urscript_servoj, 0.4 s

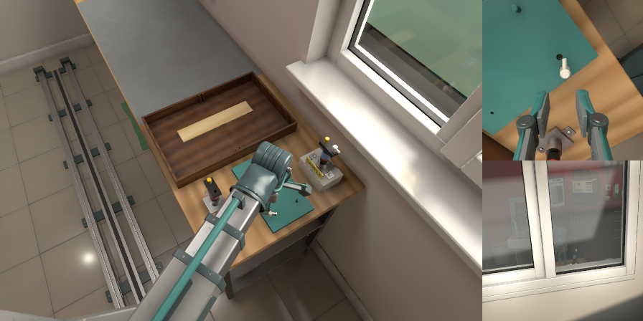R joints -46 93 62 53 0 -92 -114, 446 418 869, 0 0 -100, -33 -95 0, 30. Torso joints 580. Base. Camera 316 92 1659, 10 52 -85, 98 -20 -1
servoj([-0.8110, 1.6170, 0.062, 0.053, 0.0023, -1.6131, -1.9981])
rq_move(176)
set_torso([0.580])
set_base([0.000, 0.000, 0.0000])

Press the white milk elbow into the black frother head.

servoj([-0.7834, 1.5887, 0.064, 0.055, -0.0034, -1.5817, -2.0482])
